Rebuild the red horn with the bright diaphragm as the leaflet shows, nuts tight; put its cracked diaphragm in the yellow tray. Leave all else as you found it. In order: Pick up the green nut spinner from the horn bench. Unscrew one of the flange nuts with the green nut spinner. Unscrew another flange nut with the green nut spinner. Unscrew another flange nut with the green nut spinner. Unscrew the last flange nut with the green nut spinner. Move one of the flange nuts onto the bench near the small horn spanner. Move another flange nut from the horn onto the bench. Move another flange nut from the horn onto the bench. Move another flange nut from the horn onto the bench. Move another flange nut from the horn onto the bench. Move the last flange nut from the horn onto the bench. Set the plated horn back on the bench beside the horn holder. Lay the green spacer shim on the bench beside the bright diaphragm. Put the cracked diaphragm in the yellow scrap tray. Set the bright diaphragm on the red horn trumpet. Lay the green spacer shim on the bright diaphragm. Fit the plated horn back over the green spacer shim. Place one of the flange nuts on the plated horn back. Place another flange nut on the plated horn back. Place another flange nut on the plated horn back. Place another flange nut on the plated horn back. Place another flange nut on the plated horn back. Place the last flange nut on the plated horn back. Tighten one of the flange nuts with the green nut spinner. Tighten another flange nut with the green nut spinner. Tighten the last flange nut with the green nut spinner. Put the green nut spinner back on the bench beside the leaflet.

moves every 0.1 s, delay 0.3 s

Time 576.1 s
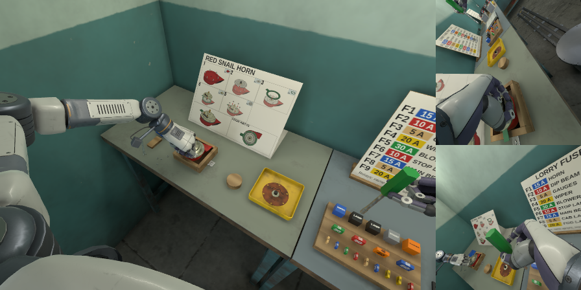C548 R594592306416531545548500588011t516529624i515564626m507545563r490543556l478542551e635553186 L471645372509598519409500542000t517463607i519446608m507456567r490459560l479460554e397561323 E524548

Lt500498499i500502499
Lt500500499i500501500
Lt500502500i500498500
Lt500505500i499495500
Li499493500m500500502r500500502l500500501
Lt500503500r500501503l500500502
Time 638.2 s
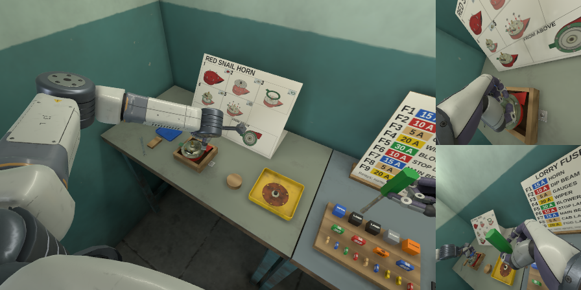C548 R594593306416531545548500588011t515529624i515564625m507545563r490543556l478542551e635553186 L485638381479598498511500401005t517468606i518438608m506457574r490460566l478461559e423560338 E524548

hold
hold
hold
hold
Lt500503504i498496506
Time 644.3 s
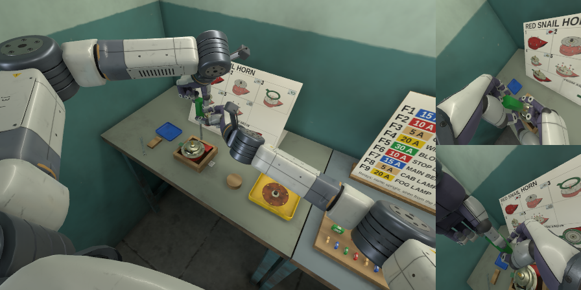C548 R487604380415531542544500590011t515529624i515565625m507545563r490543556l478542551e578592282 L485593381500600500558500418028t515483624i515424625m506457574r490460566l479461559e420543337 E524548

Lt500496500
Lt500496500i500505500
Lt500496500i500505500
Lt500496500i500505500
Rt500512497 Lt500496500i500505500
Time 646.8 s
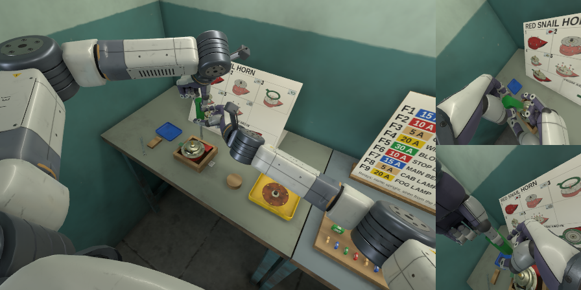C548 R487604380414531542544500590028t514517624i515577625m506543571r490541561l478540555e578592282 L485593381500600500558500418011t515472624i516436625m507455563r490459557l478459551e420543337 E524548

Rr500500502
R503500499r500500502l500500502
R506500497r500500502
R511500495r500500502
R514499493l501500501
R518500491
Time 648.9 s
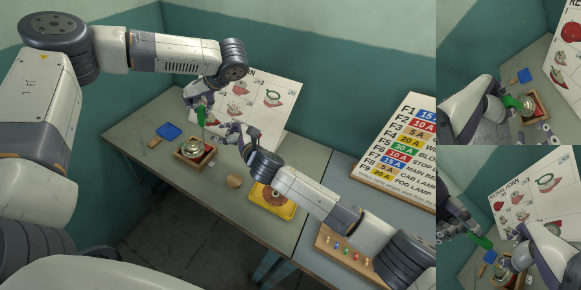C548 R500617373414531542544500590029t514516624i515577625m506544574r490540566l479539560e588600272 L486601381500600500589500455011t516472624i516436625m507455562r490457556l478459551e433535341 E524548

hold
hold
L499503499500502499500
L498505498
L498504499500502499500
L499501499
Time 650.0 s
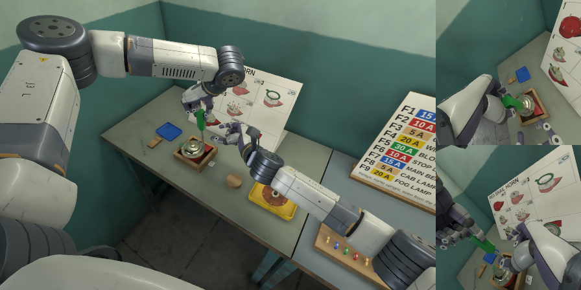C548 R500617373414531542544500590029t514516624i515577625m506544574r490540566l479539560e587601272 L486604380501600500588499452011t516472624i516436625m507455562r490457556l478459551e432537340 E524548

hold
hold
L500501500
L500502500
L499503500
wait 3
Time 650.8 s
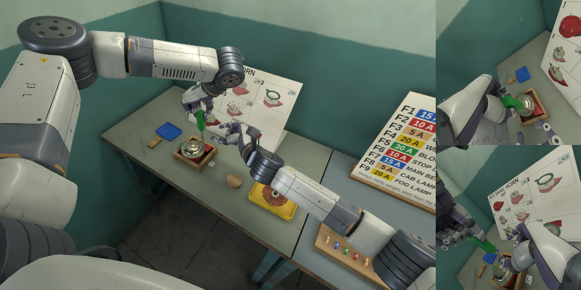C548 R500617373415531542544500590029t514516624i515577625m506544574r490540566l479539560e587601272 L486604380501600500588499452011t516472624i516436625m507455562r490457556l478459551e432537340 E524548

L500498500
hold
hold
L500500500
hold
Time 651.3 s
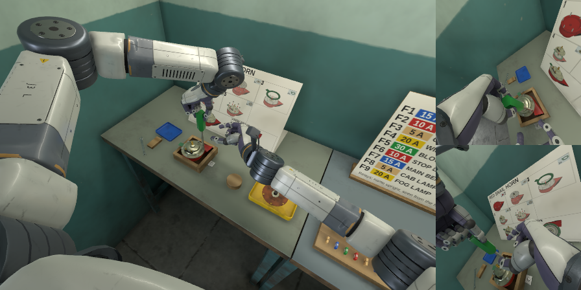C548 R500617373414531542544500590029t514516624i515577625m506544574r490540566l479539560e587601272 L485605380501600500588499452011t516472624i516436625m507455562r490457556l478459551e431537340 E524548

hold
L500501500
L500503500
L500504500
L500503500
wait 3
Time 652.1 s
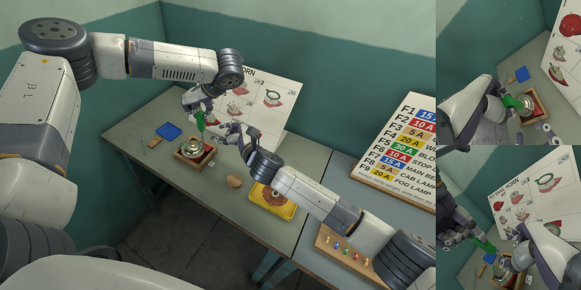C548 R500617373414531542544500590029t514516624i515577625m506544574r490540566l479539560e587601272 L485606380501600500588499452011t516472624i516436625m507455562r490457556l478459551e432538341 E524548

Rt501502500i500498500 L500500500500509500500
Rt501507500i501494500m500500499r500500499l500501498 L500500501500521500500
Rt500502500i500499500m500500501r499500500l500500499 L500500501500537500500e474496492
Rt500506499i500494499m500500499r500500499l500500499 L500500501500550500500
Rt500501500i500498500m500500501r500500501l500500501 L500500500500556500500e454498482
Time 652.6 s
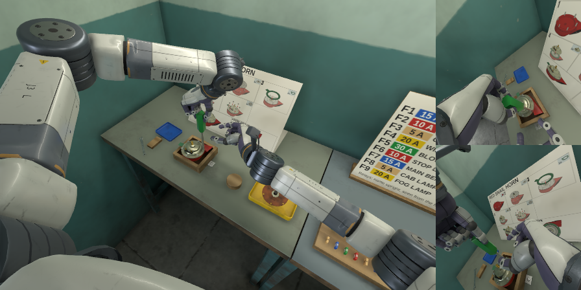C548 R500617373414531542544500590027t515517624i515576625m506544574r490540566l479539560e587601272 L485606380501600500584499445011t516472624i516436625m507455562r490457556l478459551e431538340 E524548

Rt500505499i500493499m500500499r500500499l500500499 L500500500500557500500
Rt500500501i500499500m500500501r500500501l500500501 L500501500501558500500e456505477
Rt500498501i500502501 L501501501501557500500
L501500500501551500500e471501481
Ri499502500 L500500501500545499500
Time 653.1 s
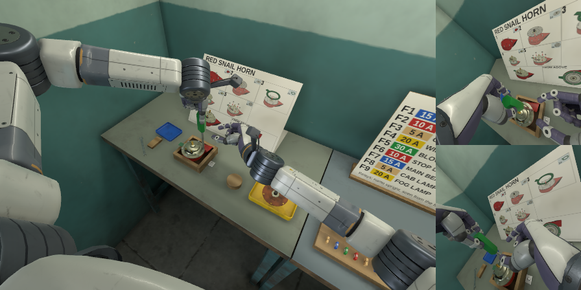C547 R500617373414531542544500590018t515523623i516569625m506544573r490540565l479539559e588601272 L486606381500600499509499400011t516472624i516436625m507455562r490457556l478459551e412537334 E524548

L501500500500542499500
L501500501500538499500
L500500501500535499500e500501500
L500500501500535500500
R498501501 L501500500500537500500
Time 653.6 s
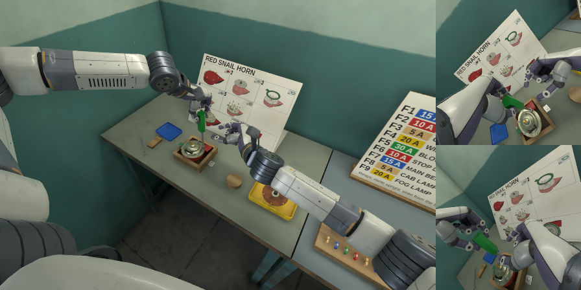C548 R500617373414531542544500590022t515521625i515572625m506544574r490540566l478539560e588600272 L486606381499600500431500427011t516472624i516436625m507455562r490457556l478459551e399538325 E524548

R495501503 L501500499500539500500
R492500504 L501500500500541499500e517509513
R486499506 L501500499500547499500
R481499509 L501500499500553500500t500488497
R479500511 L501500499500557500500e544510524
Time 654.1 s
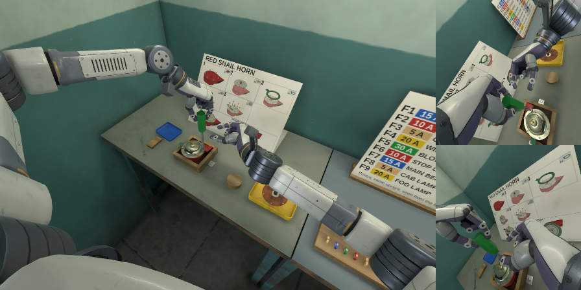C547 R499617374415531542544500590022t515521625i515572625m506544574r490540566l478539560e586601272 L486606381499600500401499484011t516472624i516436625m507455562r490457556l478459551e401542327 E524548

R479500511 L501500499500558500500
R483500509e484496510 L501500498500558500500e556502521
R488500505e490496509 L500500498500559501500
R495499503e496496505 L499499499500559501500
Re498498502 L499500499500558501500
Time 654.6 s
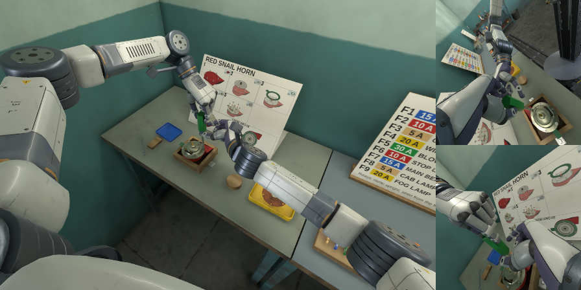C548 R489618379414531541544500590022t515521625i515572625m506544574r490540566l478539560e577601276 L487607380501600500429501570011t516472624i516436625m507455562r490457556l478459551e419547337 E524548

L499500500501558502500
L498499500501555502500
L498499500500535502500
L499500501500515501500
L499500501
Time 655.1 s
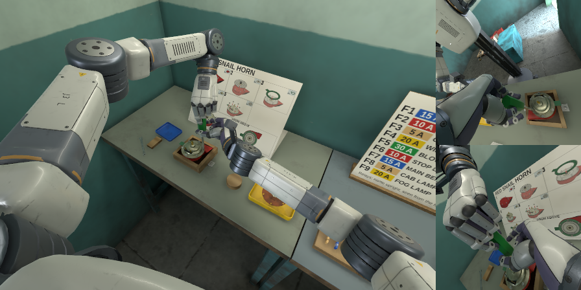C548 R487617380414531542544500590022t515521625i515572625m506544574r490540566l478539560e574599279 L487606380501600500523500597011t516472624i516436625m507455562r490457556l478459551e443546343 E524548

hold
hold
Rt500506500i500496500 Lt500494499i501507498
Lt501500500i500501500
Rt500506500i500496500 Lt500502500i500498500
R500501499t500502500i500496500 Lt500504500i500496500
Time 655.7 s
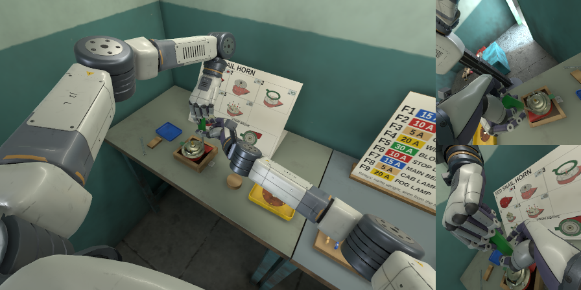C548 R487617380415531542544500590022t515521625i515572625m506544574r490540566l478539560e574599279 L486606380500600499544500590011t516472624i516436625m507455562r490457556l478459551e447546343 E524548

Rt500499500i500496500 Lt499507500i500491500m500501503r500501502l500501502
Ri500496500 Lt499507500m500501507r500503503l500501504
Rt500499500i500496500 Lt499503500m500501508r500502506l500501503
Ri500495500 Lm499500506r500501504l501501505
Ri500495500 Lm499500505l501501504
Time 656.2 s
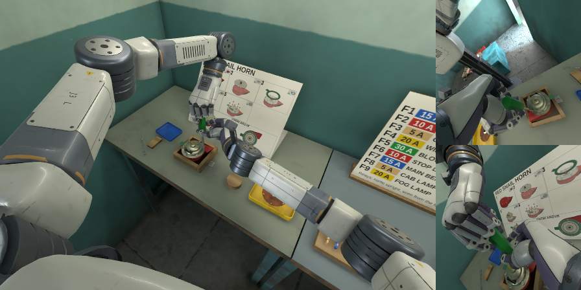C548 R487617380415531542544500590014t515526625i515567625m506544574r490540566l478539560e575599279 L486606380500600500544500590019t516477624i516431625m507456563r490458556l478459552e447546343 E524548

Rt500504499i500498499 Lr500500502l501501504
Rt501510498i501495498m500500498r500500498l500500498 Li499500500m500500502r500500502l500500502
Rt501515497i502490497m500500497r500500497l501500497 Lr500500502
Rt501515496i502488496r500500497 Lr500500502
Ri502487496m500500497r500500497l501501497 Lr500500502
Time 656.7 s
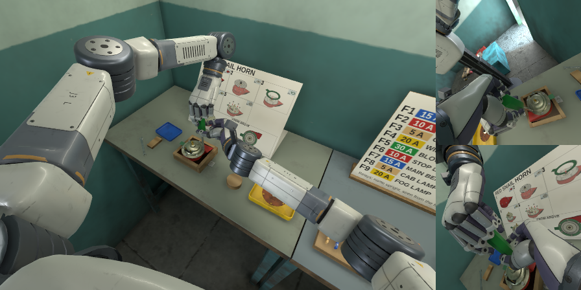C548 R487617380415531542544500590014t515524625i515563626m506544574r490540566l478539560e575599279 L486606380500600500544500590024t515480624i516426626m506457573r490460562l479461558e447546343 E524548

Rt501513497m500500497r500500497 L500500500500494500500r500500502
Rm500500497r500500497l501500498 L500500500500485500500e497498500
Rm500500497r500500497l500500498 L500500500500472500500
L500500500501458500500
R500500499m500500497r500501497l500500498 L499501500500449500500
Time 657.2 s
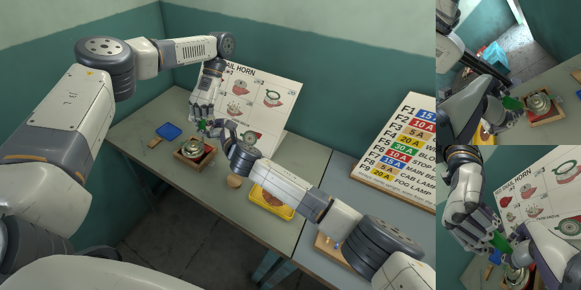C548 R487617380415531542544500590011t515527624i516563625m506544570r490540562l479540556e574599279 L486606380500600500541500591024t515480624i515426626m506457574r490460565l478461559e447546343 E524548

Re501501499 L499500500500446500500e457502493
Rm500500497l500501498 L500500499500445499500
R500499499 L501499499500444499500e446497485
Rm500501498r500501499 L500499499500445499500
L500499500501445499500e448494478
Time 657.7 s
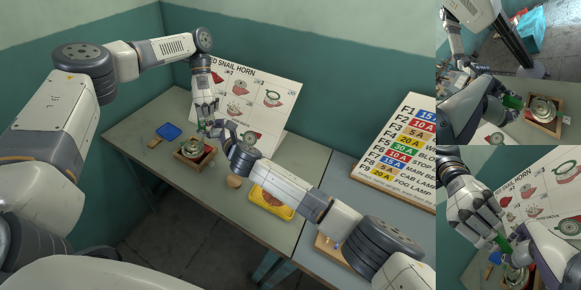C548 R487617379414531542544500590011t515527624i516563625m506544566r490541558l479540553e575600278 L486607380499600500470500596024t515480624i515426626m506457574r490460566l478461559e435547342 E524548

L500500500501445499500
Rr499501499l500501499 L501499500501446499500e459491476
L501499499501450499500e470485480
L501499499501457499500
L500500499500462499500e488483489
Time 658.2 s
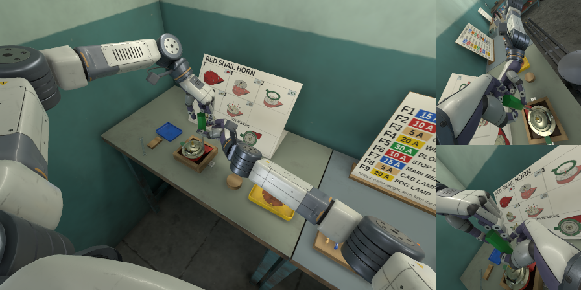C548 R487617379415531542544500590012t515527624i516563625m507545563r490542557l478541551e575600278 L486607380499600500404499529024t515480624i515426626m506457574r490460566l478461559e409545333 E524548

L500500500500464500500
L500500500500466500500e495492495
L501500499500467500500e498504499
L500500500500466500500e499511501
L500500501500461500500e504512505
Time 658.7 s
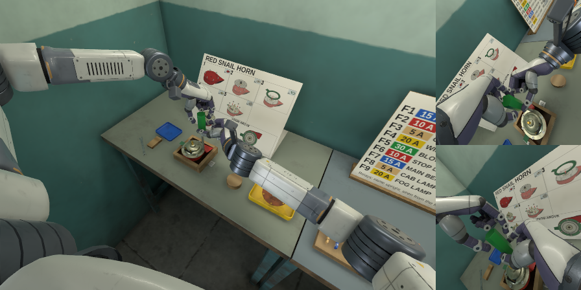C548 R487617379414531542544500590012t515527624i516563625m507545563r490542556l478542551e575600278 L486606380500600500411500454024t515480624i515426626m506457574r490460566l478461559e399537325 E524548

L500500501500456500500
L500499501501452500500
L500499501501448500500e532494520
L500499501501445500500
L500500501500444501500e548494524
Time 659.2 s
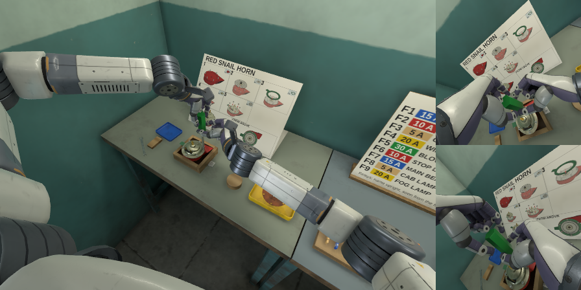C548 R487617379415531542544500590012t515527624i516563625m507545563r490542556l478542551e575600278 L486607380500600499457499410024t515480624i515426626m506457574r490460566l478461559e400541326 E524548

L500501500499444501500
L500500500499444501500
L500500499500445501500e546505515
L500501499499445501500e545496511
L500501499499444500500e545485507
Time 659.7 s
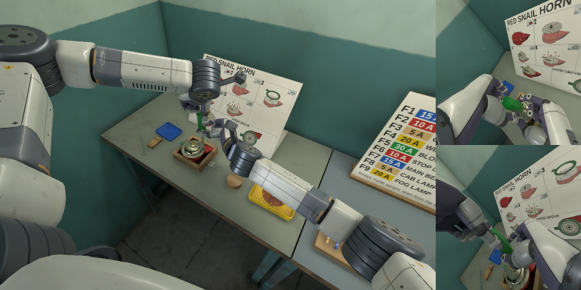C548 R487617379415531542544500590012t515527624i516563625m507545563r490542556l478542551e575600278 L486606380501600500549500413024t515480624i515426626m506457574r490460566l478461559e419539337 E524548

L500499499500444500500e542482504
L501498499500458501500e529488501
L500499500500480500500
L499500500
L499500500500500500500
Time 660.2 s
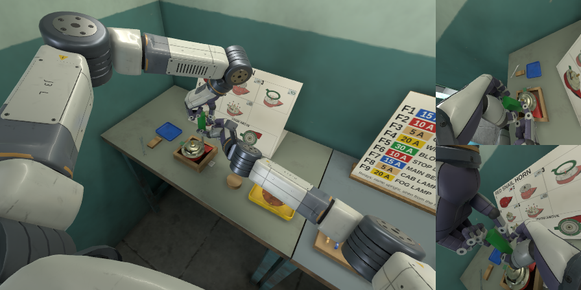C548 R487617379415531542544500590012t515527624i516563625m507545563r490542556l478542551e575600278 L486606380500600500600500493024t515480624i515426626m506457574r490460566l478461559e441535342 E524548

hold
Rt502509498i501491498r500501500 Lt500495500i500506500
Rt500503499i500497499r500501500
R500500500t500499500i500501500r500499500 Lt500495500i500506500
Rt500497500i500503500r500499500 Lt500496500i500506500
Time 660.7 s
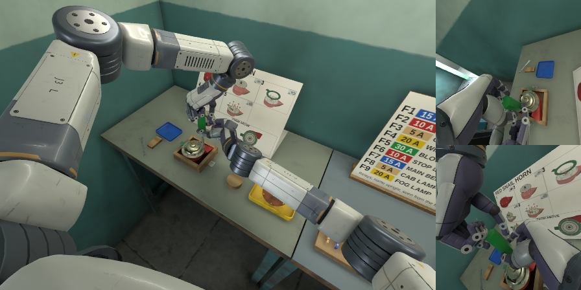C548 R487617379415531542544500590012t515527624i516563625m507545563r490542556l478542551e575600278 L486606380500600500599500511024t515480624i515426626m506457574r490460566l478461559e445534342 E524548

Rt500495500i500506500m500500501l500500501 Lt500496500i500506500
Rt500493500i500508500m500501503r500499502l500499501 Lt500496500i500507500
Rt500496500i500506500m500500506r500499506l501498505 Lt500499500i500503499
Rm500500506r500499505l501497505 Lt500495499i501507498r500500499
Rm500500505l501499505 Lt501489497i502511496m500500497r500500497l501500498
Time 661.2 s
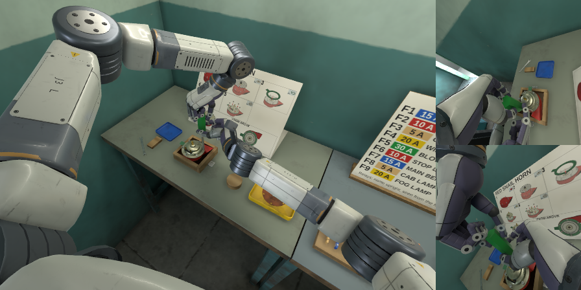C548 R487617379414531542544500590017t515524624i515567625m507545563r490542556l478542551e575600278 L486606380500600500599500511013t515474624i515434626m506457574r490460566l478461559e445534342 E524548

Rt501501500m500499505r500500502l500500504 Lt501486496i502513496
Rr500500502 Lm500500497r500500497l501499497
Rt500501500m500499503r500500502 Lt501486496i502513496m500500497r500500497
Rr500500502l501500501 Lm500500497r500500497l500500498
Rr500500502 Lm500500497r500500497l500500498
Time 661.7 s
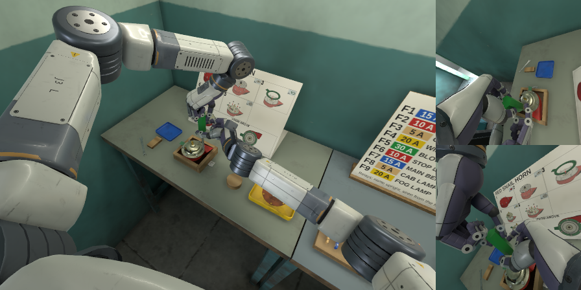C548 R487617379414531542544500590024t515520624i515573625m507545571r490541562l478539557e575600278 L486606380500600500599500511011t515473624i515437625m506456572r490460564l479461558e445534342 E524548

Rr500500502 L500500500500502500500
L500500500500511500500t501487497m500500497r500499497l500499498
L500499501500522500500
L500499501500537500500e483489496
L500500501500548500500m500499497r499499498l500499498
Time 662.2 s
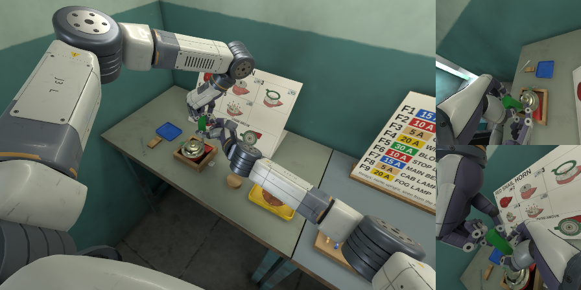C548 R487617379414531542544500590022t515521624i515573625m507544574r490540565l479539559e575600278 L486606380500600500600500510011t515473624i515437625m506456568r490460560l479460554e445534342 E524548

L500500500500554500500e467488492
L500500500500554500500
L501500500500555500500t501486496r500498499e457494487
L501500500500555500500
L501500499500554500500e448512482
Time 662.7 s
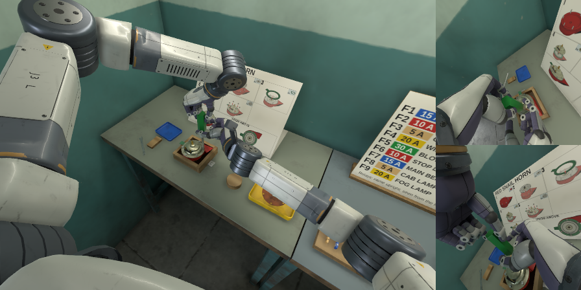C548 R487617379414531542544500590022t515521624i515573625m507544574r490540566l479539559e575599278 L486606380500600500584500445012t515473624i515437625m506455563r490459556l478458552e434530340 E524548

L500500500500554500500
L500500500500553499500
L500500500500552499500
L501500500500546499500e476505485
L500500500499539499500
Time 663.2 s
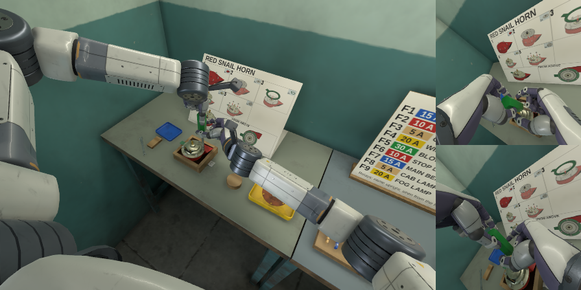C548 R487617379415531542544500590022t515521624i515573625m507544574r490540566l479539559e575599278 L487606380499600500501500400011t515472624i515437625m506455563r490457556l478458551e411532332 E524548

L500500500499536500500
L500500501500535500500
R500500499 L500500501500534499500
L500500500500534499500
L500500499500537500500
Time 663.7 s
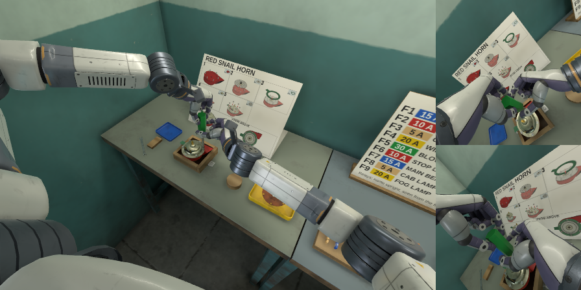C547 R487617379415531542544500590022t515521624i515573626m507544574r490540566l479539559e575600278 L487606379499600500430499429011t515472624i515437625m506455563r490457556l478458551e400535325 E524548

L500500499500540500500
L500500499500544500500
L500500499500548500500
L500500499500553500500e537509522
L500500499500556500500
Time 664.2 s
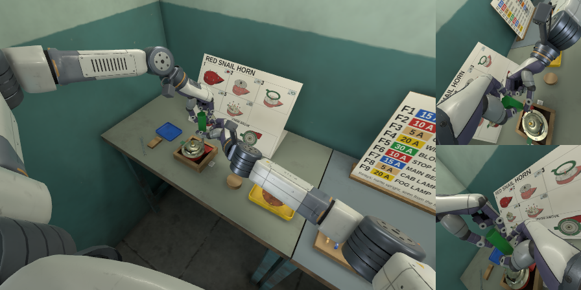C547 R487617379415531542544500590022t515521624i515573625m507544574r490540566l479539559e575600278 L487606380499600500401499484011t515472624i515437625m506455563r490457556l478458551e402541328 E524548

L500500499500555500500e549501521
L499500499500555500500
L498499500500556501500
L498500500500556501500e550501512
L499500501500555501500
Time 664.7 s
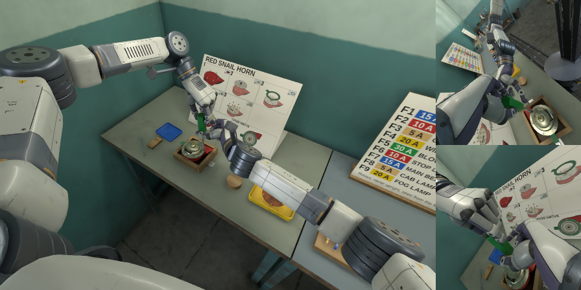C548 R487617379415531542544500590022t515521624i515573626m507544574r490540566l479539559e575600278 L487607379501600500427500569011t515472624i515437625m506455563r490457556l478458551e420546338 E524548

L499499501501555501500e537494505
L499499501501550502500
L498499501501532502500
hold
hold
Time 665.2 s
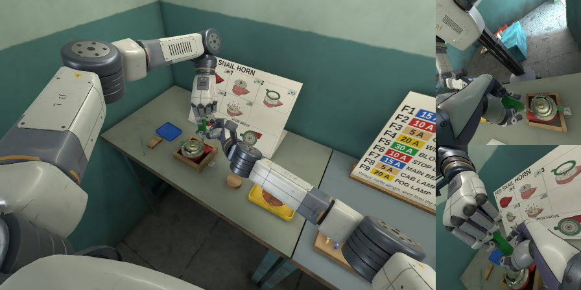C548 R487617379415531542544500590022t515521624i515573626m507544574r490540566l479539559e575600278 L486607379502600499517500599011t515472624i515437625m506455563r490457556l478458551e443546343 E524548

hold
Rt500501500i500499500 Lt501488497i502512497
Rt500505500i500495500 Lt501494499i501506499
R500500499 Lt500501500i500500499
Rt500505500i500495500 L500500500500501500500t500502500i500498500
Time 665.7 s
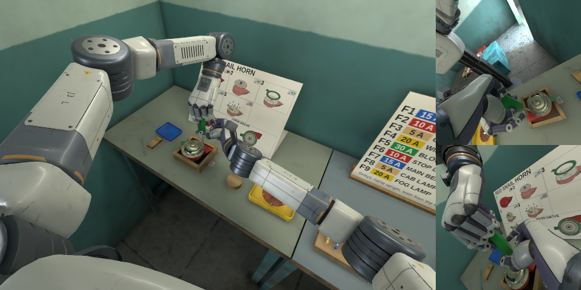C548 R487617379415531542544500590022t515521624i515573625m507544574r490540566l479539559e575600278 L486607379500600500543500590011t515472624i515437625m506455563r490457556l478458551e446545343 E524548

Rt500504500i500495500 Lt500504500i500496500
Rt500504500i500495500 L500500500500500500500t500508500i500491500m500501503r500502502l500501502
Rt500505500i500494500 Lm500501507r500501504
Rt500503499i500496499 Lt500503500m500502507r500503505l501502505
Rt501508498i501492498m500500498r500500498l500500499 Lm500500506r500501506l500501504
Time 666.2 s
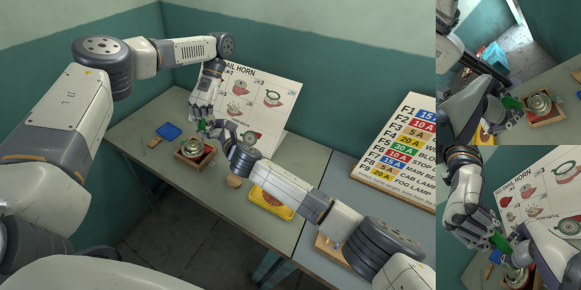C548 R487617379415531542544500590013t515527624i515567626m507544574r490540566l479539559e575600278 L486606379500600500544500590016t515475624i515434626m506455563r490457556l478458551e446545343 E524548

Rt501513496i502488496m500500497r500500497l500500497 Lm500500505l500500503
Ri502488496m500500497 Lr500500504l500500502
Rt501514496i502486496m500500497r500500497l501500497 Lr500500502
Rm500500497r500500497 Lr500500502l501500501
Rm500500497l501501498 L500500500500494500500l501500501
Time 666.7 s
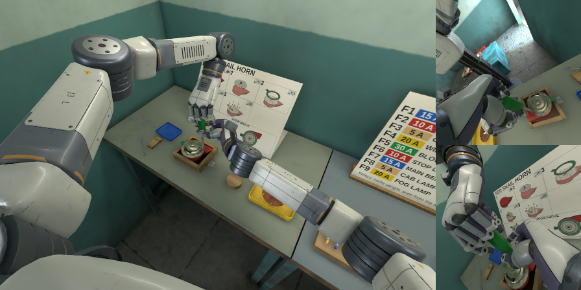C548 R487617379415531542544500590011t515528624i515565626m507544573r490540564l479539558e575600278 L486606379500600500544500590024t515481624i515426625m506457572r490460563l478460556e446545343 E524548

Rm500500497r500500497l500500498 L500500500500485500500r500500501e495500499
L500500500500470500500l500501501
R499500500m500500497r500501497l500500498 L500500501500456500500
L500501501500448500500l500501501e467504495
Rm500500497l500501498 L500500500500446499500
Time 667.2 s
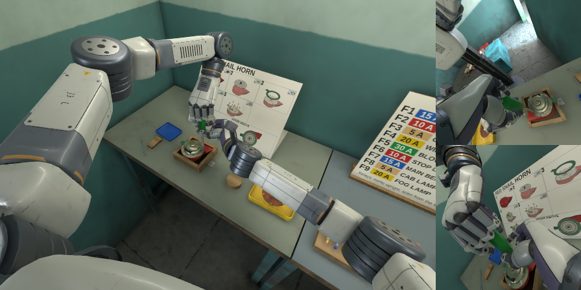C548 R487617379414531542544500590010t515529624i515564626m507544568r490540560l479540554e575600278 L486607379500600500535500594024t515480624i515426625m506457574r490460566l479460558e445545343 E524548

R499500500 L500499500501445499500e450498489
Rm500501498r500501499l500501499 L500499500500445499500
L501499500500445499500e448496481
L501500500500445500500
Rr499501499l500501500 L501499500501445500500e454490476
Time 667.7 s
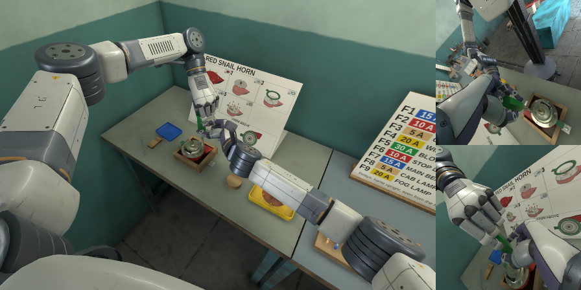C548 R487617379415531542544500590010t515529624i515564626m507544564r490541557l478541552e575600278 L486607379500600500450500587024t515480624i515426625m506457574r490460566l479461559e428547340 E524548

L500499500501446499500
L500499499501451499500e469486479
L500500499501458499500
L501500500501464499500e488482489
L501500500500466500500
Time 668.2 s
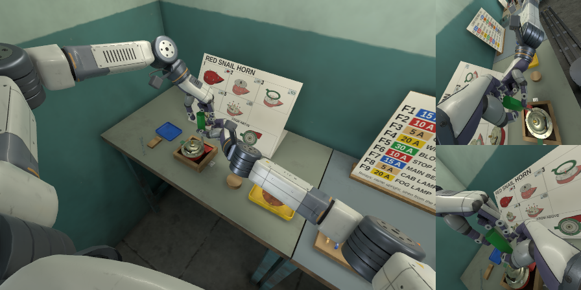C548 R487617379414531542544500590011t515529624i515564626m507545563r490543556l478542551e575600278 L486606380499600499400499508024t515480624i515426625m506457574r490460566l479461559e405543330 E524548

L501500500500466500500e497491496
L500500499500466500500e497503498
L499501500500466500500e499512501
L499499502501461500500
L500500502501456500500
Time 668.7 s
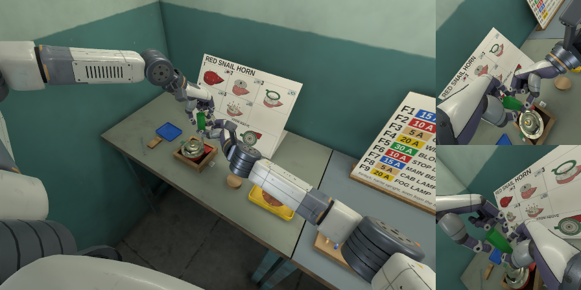C548 R487617379414531542544500590011t515529624i515564626m507545563r490543556l478542551e575600278 L486607380499600500414499449024t515480624i515426625m506457574r490460566l479461559e399536325 E524548

L501498502501452500500
L501500501500448500500
L500500501500445500500
L500500500500444500500e546496523
L500500500500444501500
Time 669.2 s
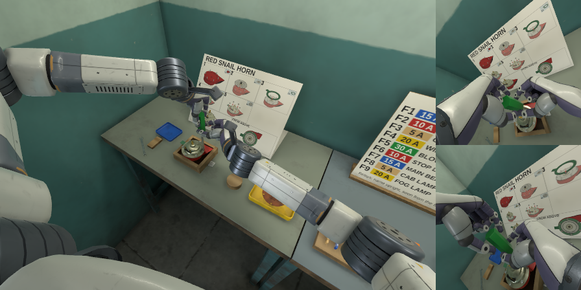C547 R487617379415531542544500590011t515529624i515564626m507545563r490543556l478542551e575600278 L486607380500600500474500404024t515480624i515426625m506457574r490460566l479461559e403539328 E524548

L500500500500444501500e550500519
L500500499499444501500
L500500499499445501500e544498511
L500501499499445501500e543490507
L500500500499445501500e542485504
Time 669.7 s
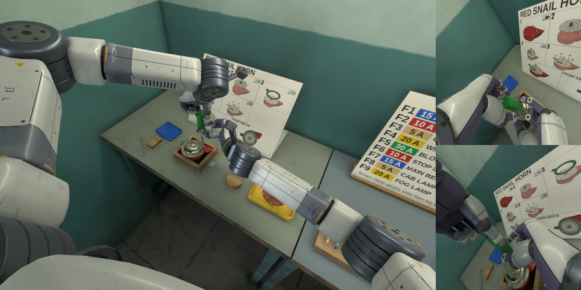C548 R487617379415531542544500590011t515529624i515564626m507545563r490543556l478542551e575600278 L486606380501600501565500424024t515480624i515426625m506457574r490460566l479461559e424538339 E524548

L500499500500459500500e529486501
L500499500500480500500
hold
hold
L500500500500500500500
